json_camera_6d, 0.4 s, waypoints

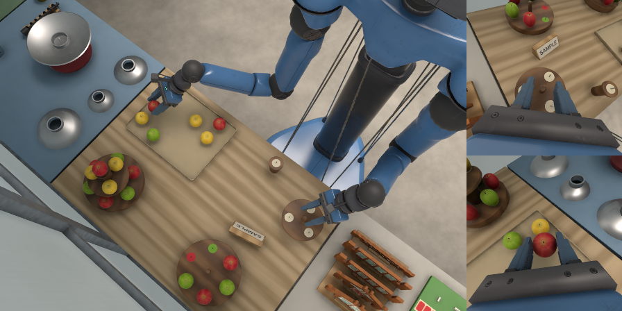R -287 -181 1440, -69 43 58, -31 -90 31, 46. L 236 189 1247, -66 38 65, -21 -92 32, 40. Base. Camera 1373, 0 -33 -94
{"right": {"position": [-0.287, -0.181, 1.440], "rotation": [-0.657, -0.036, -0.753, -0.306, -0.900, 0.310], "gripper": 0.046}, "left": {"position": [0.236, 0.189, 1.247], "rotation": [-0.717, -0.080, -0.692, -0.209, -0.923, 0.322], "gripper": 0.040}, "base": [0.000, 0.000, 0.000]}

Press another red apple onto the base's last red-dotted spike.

{"right": {"position": [-0.249, -0.055, 1.370], "rotation": [-0.574, 0.125, -0.809, -0.554, -0.788, 0.270], "gripper": 0.042}, "left": {"position": [0.236, 0.189, 1.247], "rotation": [-0.717, -0.079, -0.692, -0.208, -0.924, 0.322], "gripper": 0.040}, "base": [0.000, 0.000, 0.000]}
